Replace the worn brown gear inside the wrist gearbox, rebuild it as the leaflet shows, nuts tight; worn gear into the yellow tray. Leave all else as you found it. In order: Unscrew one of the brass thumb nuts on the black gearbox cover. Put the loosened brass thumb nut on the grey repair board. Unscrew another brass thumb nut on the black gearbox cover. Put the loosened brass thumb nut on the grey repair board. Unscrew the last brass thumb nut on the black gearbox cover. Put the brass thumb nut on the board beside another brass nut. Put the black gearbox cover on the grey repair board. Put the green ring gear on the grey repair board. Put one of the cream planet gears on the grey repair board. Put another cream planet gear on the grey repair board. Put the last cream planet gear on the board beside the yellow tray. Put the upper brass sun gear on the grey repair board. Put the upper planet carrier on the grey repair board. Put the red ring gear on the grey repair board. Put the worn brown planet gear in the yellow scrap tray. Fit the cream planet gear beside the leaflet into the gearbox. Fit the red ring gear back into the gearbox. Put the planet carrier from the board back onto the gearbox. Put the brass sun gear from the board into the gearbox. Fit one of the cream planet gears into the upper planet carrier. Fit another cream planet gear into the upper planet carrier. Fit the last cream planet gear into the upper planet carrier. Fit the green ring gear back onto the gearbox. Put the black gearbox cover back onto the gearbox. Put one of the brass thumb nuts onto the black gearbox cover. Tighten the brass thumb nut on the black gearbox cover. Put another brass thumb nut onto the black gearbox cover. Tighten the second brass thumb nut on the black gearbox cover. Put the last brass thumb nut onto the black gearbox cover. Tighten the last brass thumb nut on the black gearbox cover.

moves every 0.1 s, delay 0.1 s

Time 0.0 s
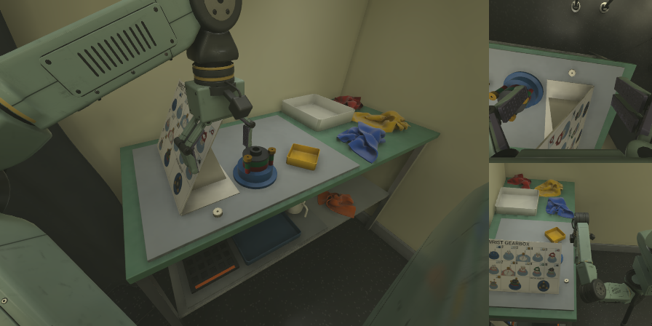C537 R486562333500600500419500441120e421537282 E464537

hold
B500499500
B500497500
B500494500
B500491500
B500487500
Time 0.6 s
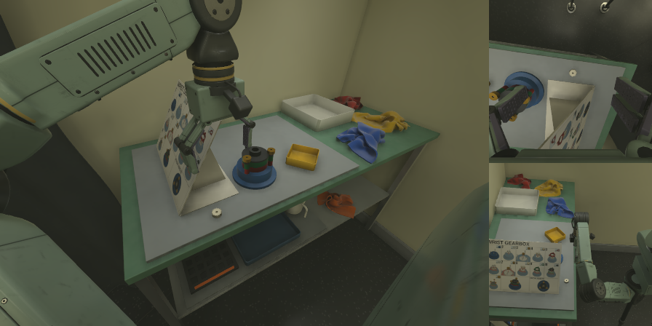C537 R486562333500600500419500441120e421537282 E464537

B501484500
B501481500
B501478500
B500476500
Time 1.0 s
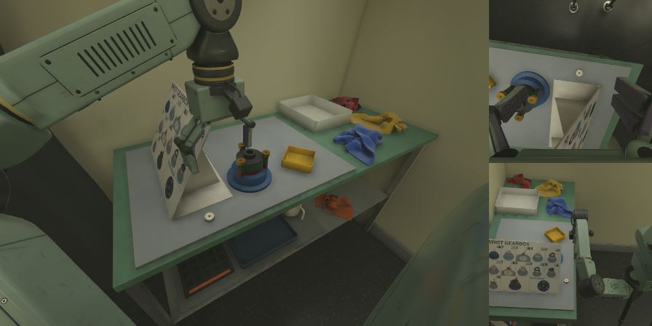C537 R486562333500600500419500441120e422537283 E464537

B500474500
B500471500
B501469500
B501466500
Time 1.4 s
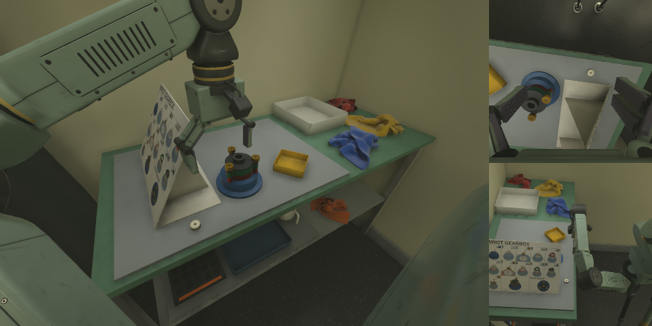C537 R486562333500600500419500441120e421537282 E464537

B501464500
B501462501
B501460501
B501459500
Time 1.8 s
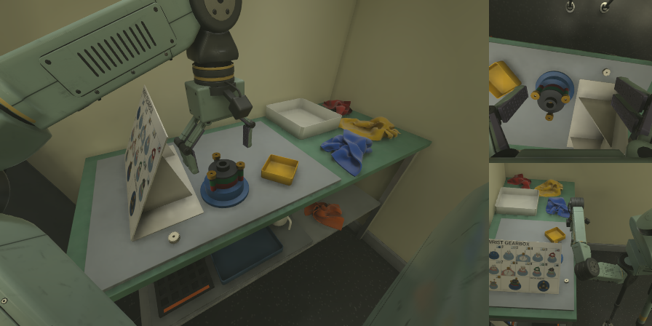C537 R486562333500600500419500441120e422537283 E464537

B501457500
B501456500
B501456500
B501455500
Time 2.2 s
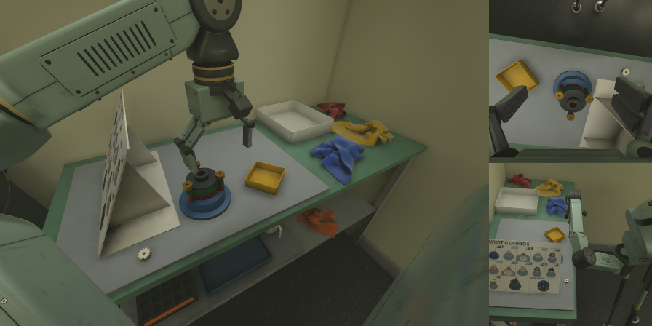C537 R486562333500600500419500441120e423537284 E464537

B501456500
B501454500
B501454500
B501455500
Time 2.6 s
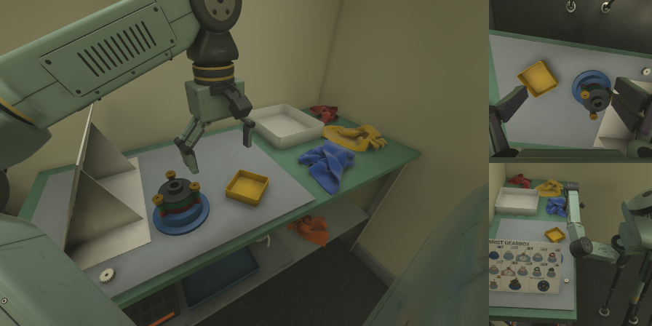C538 R486562333500600500419500441120e423537284 E464537

B501456501
B501456501
B501457500
B501458500
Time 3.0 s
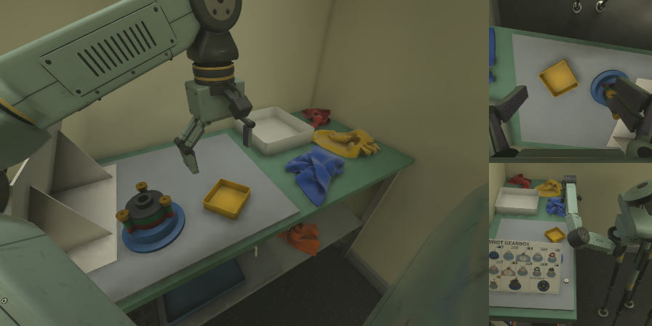C537 R486562333500600500419500441120e421537282 E464537

B501459500
B501460500
B501462500
B501464500
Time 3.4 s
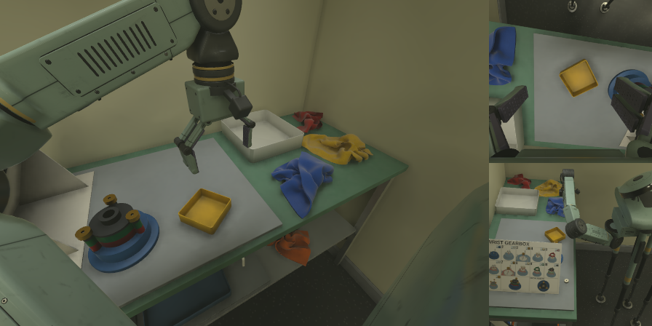C538 R486562333500600500419500441120e422537283 E464537

B501466500
B501468500
B500471500
B500473500
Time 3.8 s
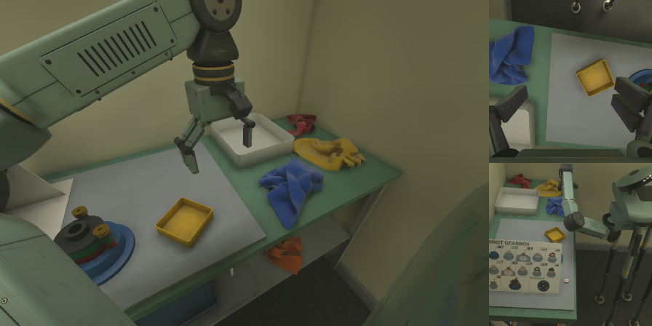C538 R486562333500600500419500441120e422537283 E464537

B501476500
B501478500
B500481500
B500484501
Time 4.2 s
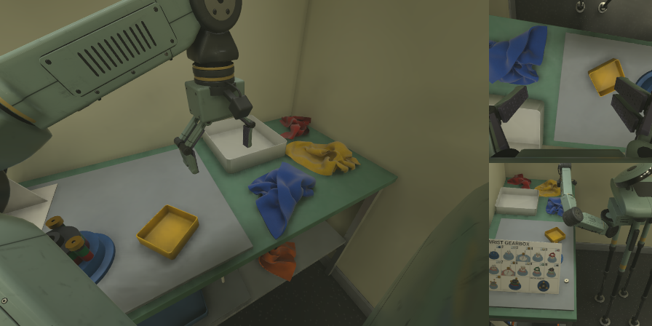C538 R486562333500600500419500441120e422537282 E464537

B500488501
B500491500
B500494499
B500497500
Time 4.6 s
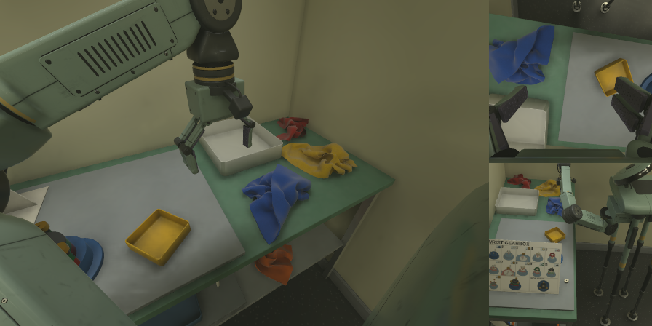C538 R486562333500600500419500441120e421537282 E464537

hold
hold
hold
hold
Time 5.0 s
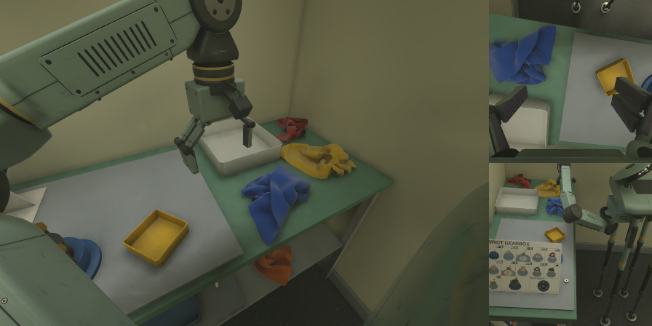C537 R486562333500600500419500441120e421537282 E464537

E503500
E519503
E548507
E583512
E613516
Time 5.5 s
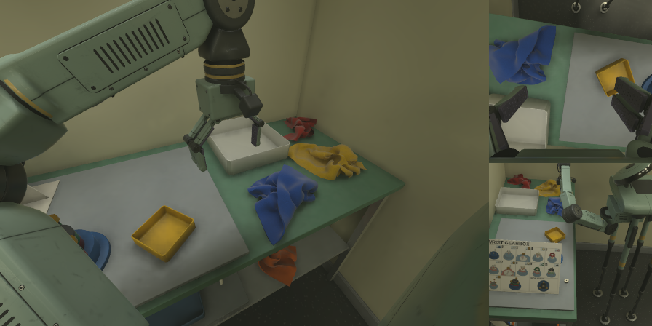C538 R493562334500600500415500447120e425537287 E468538

E631518
E636519
E625517
E600514
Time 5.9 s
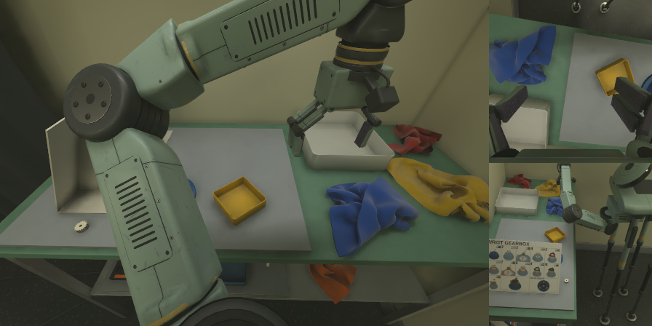C542 R544561323500600500400500495120e462536316 E497542

E564509
hold
hold
hold
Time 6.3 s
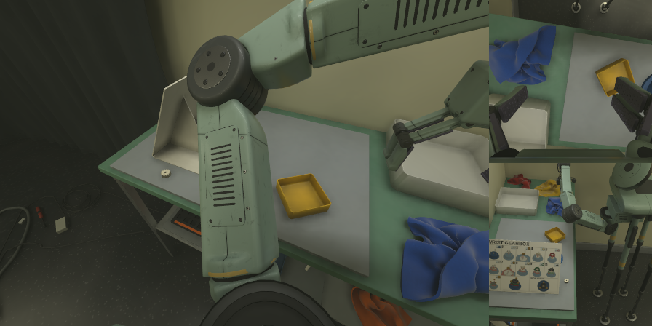C545 R573560302500600500405500530120e493535324 E518545

hold
hold
hold
R490502507
R478504515500499500500
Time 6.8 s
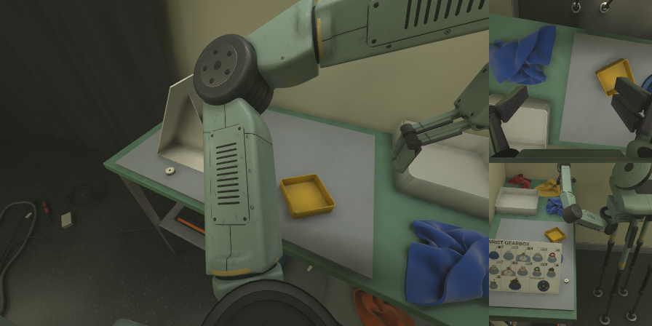C545 R572560302500600500405500531120e493535324 E518545

R464505525500497500500
R456505530500497500500
R452507534500497500500e448513491
R452508534500497501500e447505482
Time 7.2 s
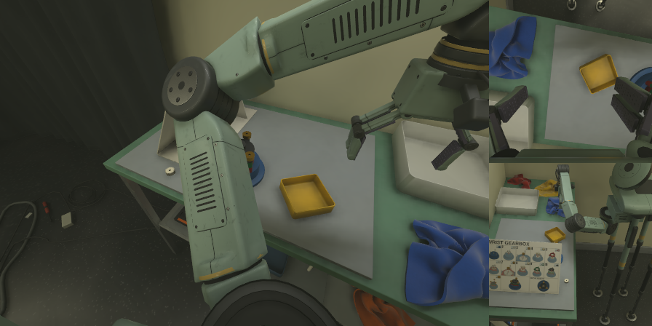C545 R555562314501600500404501527120e474543324 E518545

R452507533500497501500e449501476
R451508533500497501500e452500473
R452508533500497501500e459502474
R453508533501497501500e464503474
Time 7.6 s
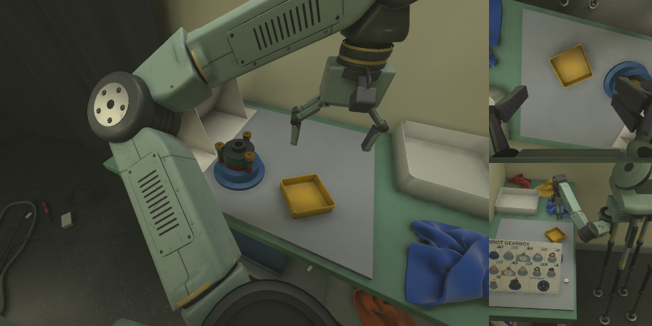C545 R534566329500600499403501523120e454544313 E518545

R452508534501497501500e467504474
R451507533500497500500e472500473
R452506534500497500500e477500476
R454506533501497501500e483505484
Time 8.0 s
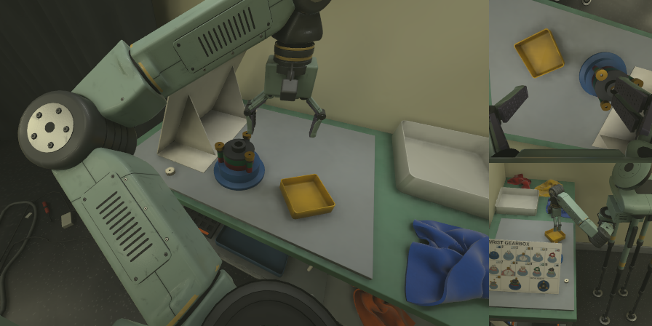C545 R515569342501600499402501519120e444545304 E518545

R463505526501498501500e488508491
R472504519501498501500e492501491
R486502510e497496493
Re500496497
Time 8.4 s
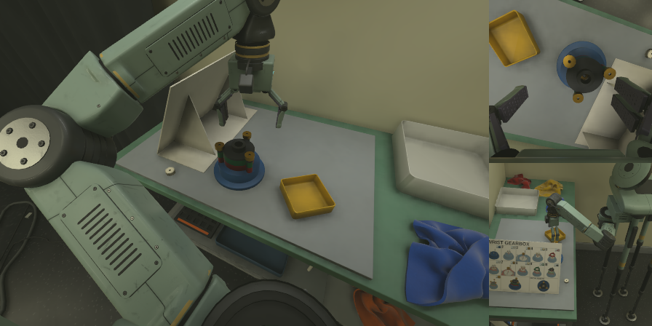C545 R500571352500600500401500516120e437546298 E518545

hold
hold
R500502502500489500460
R500504505500477500460
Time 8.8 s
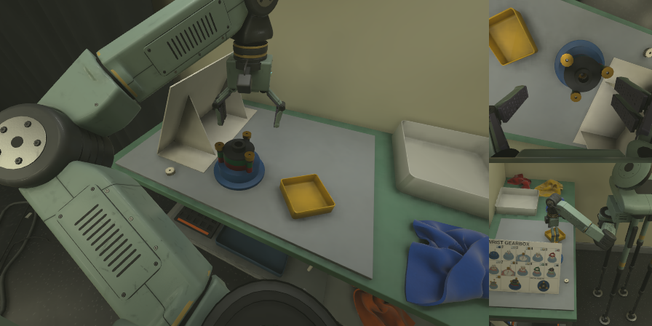C545 R500571352500600500400500510120e438546298 E518545

R500506509500465500460
R500507511500456500460e504492498
R499508511500452500460e503497501
R499508511500450500460e503497502
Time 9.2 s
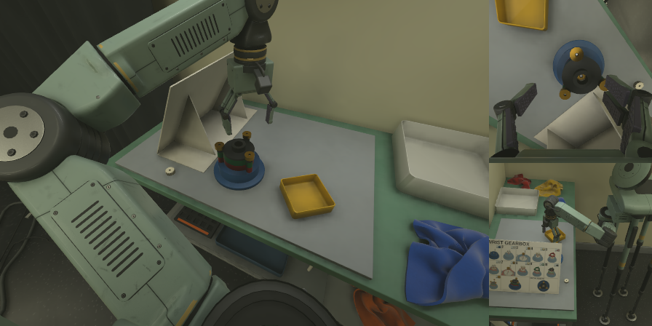C545 R500574357500600499413499450091e439542297 E518545

R500508512501450500460e502501504
R500509512501450500460e503498503
R499509512500451500462e503500503
R499508511500450500500e503501504
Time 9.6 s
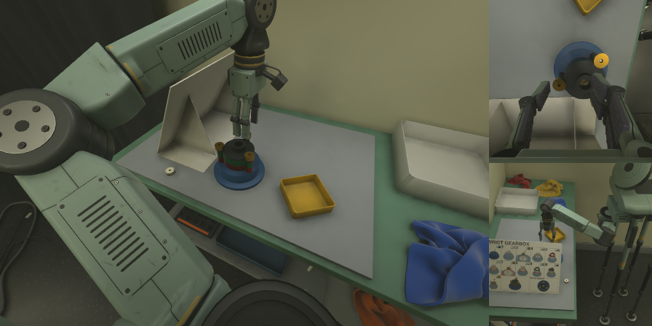C545 R500578362500600500470500405054e440542299 E518545

R499508511501450500500e504497502
R499507512501451500500e503501505
R499506509500461500500e502504506
R500505506500472500500
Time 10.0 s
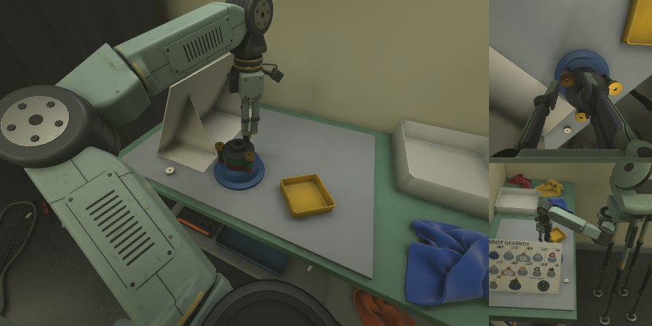C545 R499581366500600500532500405035e442542300 E518545

R500502503501485500500
hold
R500500500500499500500
hold
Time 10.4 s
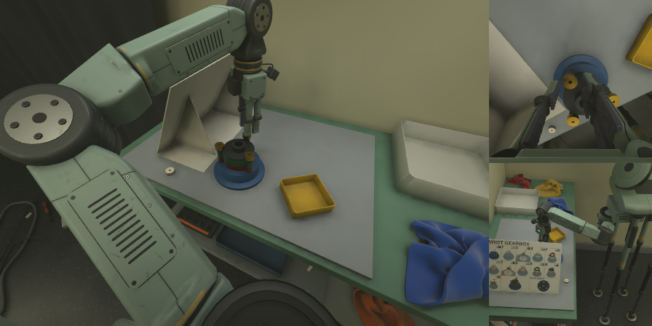C545 R499582367500600500550500414035e442542301 E518545

hold
R500506500500501500500
R500513500500502500500
R500515500
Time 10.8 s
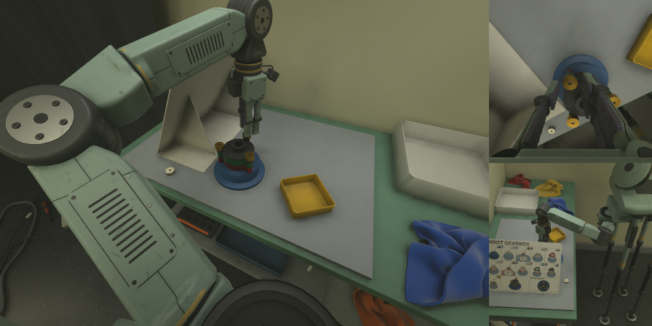C545 R499583367500600500550500413035e442542301 E518545

R500513500
R499508500
hold
hold
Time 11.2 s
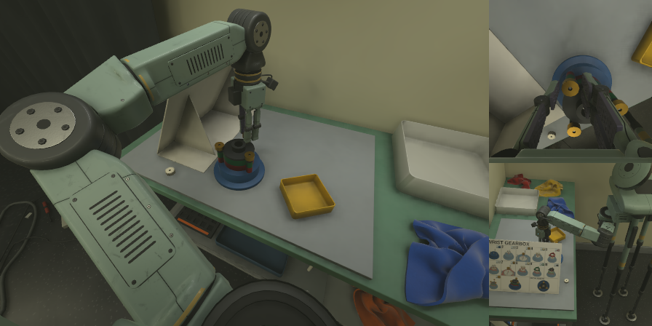C545 R499588367500600500549500413035e441545301 E518545

R501500500500500500482
hold
R500500500
hold
hold
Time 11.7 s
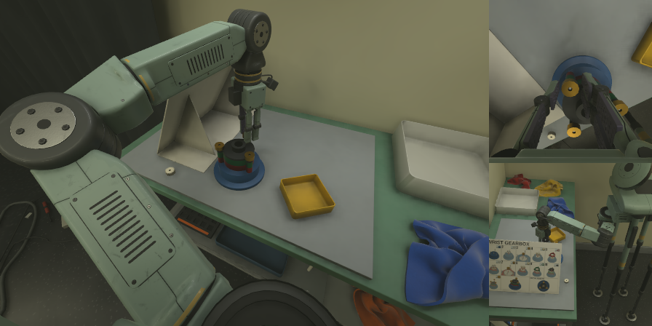C545 R499588367500600500549500413031e441544301 E518545

hold
hold
hold
hold
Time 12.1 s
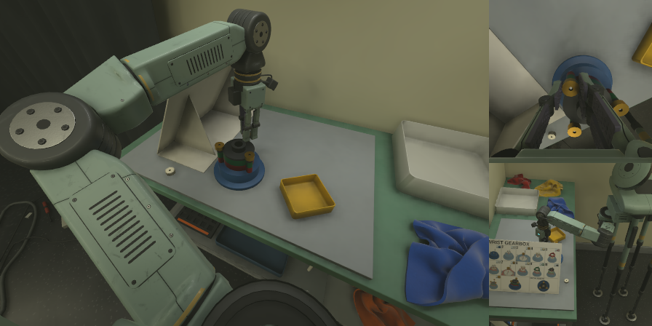C545 R499588367500600500549500413025e441544301 E518545

hold
hold
hold
R500500499500476500500e499503501
R500500499500451500500e500499499
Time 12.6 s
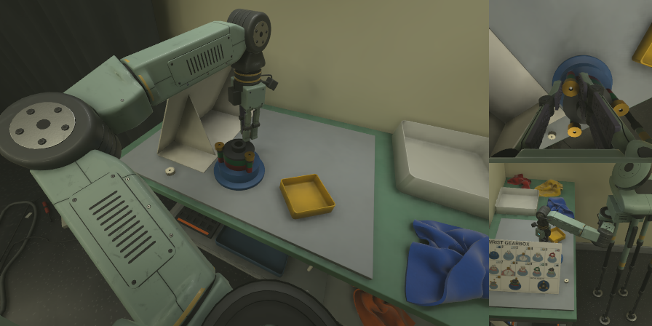C545 R499588367500600500561500420024e440545301 E518545

R501500499500442500500e500500500
R501500499500441500490e500498499
R501500500500442500500e499502501
R501500500500441500500e500499499
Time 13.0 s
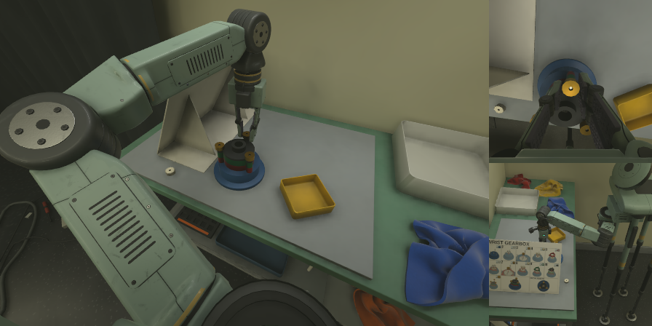C545 R499588367500600500600500495024e441545301 E518545

R501500500500442500500e500501500
R501500500500441500500e500497497
R501500500500442500500e500500500
R501500500500442500500e499501500
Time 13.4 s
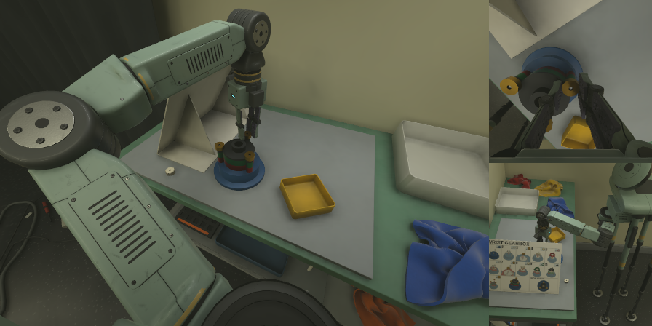C545 R499588367500600500575500566024e441544301 E518545

R501500500500441500500e499502501
R501500500500442500500
R501499500500441500500e501498499
R500500500500444500510e501499499
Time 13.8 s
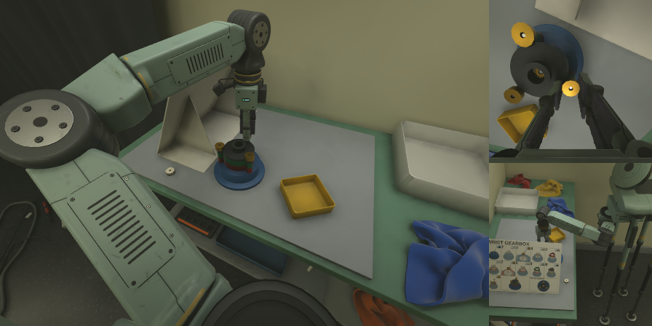C545 R499588367500600500486500599024e441543300 E518545

R500500500500463500507
R500499500500486500500
R500499500500519500500
R500500500500545500500
